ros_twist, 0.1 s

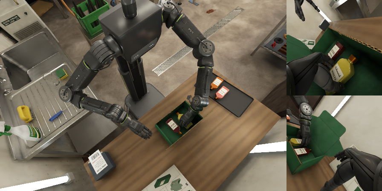R 424 -292 172, 32 10 -94, 89 29 34, 81, tips 13 -11 103, 18 89 104, 4 90 105, -11 90 102, -24 88 86. L 533 -38 27, 14 0 -99, 7 100 1, 47, tips 13 -8 104, 18 -67 105, 4 -67 105, -10 -68 102, -23 -63 91. Base. Camera 584 -332 945, -38 21 -90, 65 75 -10

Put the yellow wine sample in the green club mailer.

right_twist: {linear: {x: 0.000, y: 0.000, z: 0.000}, angular: {x: 0.00, y: 0.00, z: 0.00}}
right_gripper: {position: 0.081}
right_thumb: {thumb_x: 0.000, thumb_y: 0.000, thumb_z: 0.000}
right_index: {index_x: 0.000, index_y: 0.000, index_z: 0.000}
right_middle: {middle_x: 0.000, middle_y: 0.000, middle_z: 0.000}
right_ring: {ring_x: 0.000, ring_y: 0.000, ring_z: 0.000}
right_little: {little_x: 0.000, little_y: 0.000, little_z: 0.000}
left_twist: {linear: {x: 0.000, y: 0.000, z: 0.000}, angular: {x: 0.00, y: 0.00, z: 0.00}}
left_gripper: {position: 0.032}
left_thumb: {thumb_x: 0.000, thumb_y: 0.000, thumb_z: 0.000}
left_index: {index_x: 0.000, index_y: 0.000, index_z: 0.000}
left_middle: {middle_x: 0.000, middle_y: 0.000, middle_z: 0.000}
left_ring: {ring_x: 0.000, ring_y: 0.000, ring_z: 0.000}
left_little: {little_x: 0.000, little_y: 0.000, little_z: 0.000}
cmd_vel: {linear: {x: 0.000, y: 0.000}, angular: {z: 0.00}}
